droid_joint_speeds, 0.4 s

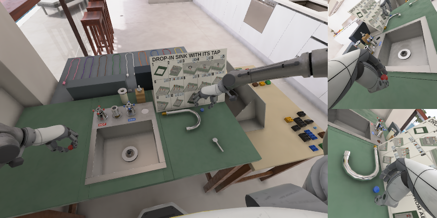R joints 74 74 -104 104 114 -19 -39, 596 -339 897, 0 -1 -100, 51 86 -1, 51, tips 13 17 134, 25 84 135, 7 85 135, -11 43 71. L joints 2 58 -13 131 67 -67 -13, 472 315 931, 0 1 -100, -58 81 1, 13, tips 16 -34 134, 26 -64 135, 7 -64 135, -11 -47 60. Torso joints 803. Base. Head -12 50. Camera 130 -16 1497, 63 -13 -77, -21 -98 0

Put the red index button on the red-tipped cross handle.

[0.00, 0.00, 0.00, 0.00, 0.00, 0.00, 0.00, 0.50, 0.000, 0.000, 0.000, 0.000, 0.000, 0.000, 0.000, 0.000, 0.000, 0.000, 0.000, 0.000, 0.80, -0.18, -0.33, -0.53, 0.38, -0.27, -0.40, 1.00, 0.000, 0.000, 0.000, 0.000, 0.000, 0.000, 0.000, 0.000, 0.000, 0.000, 0.000, 0.000, 0.000, 0.000, 0.000, 0.000, 0.00, 0.00]
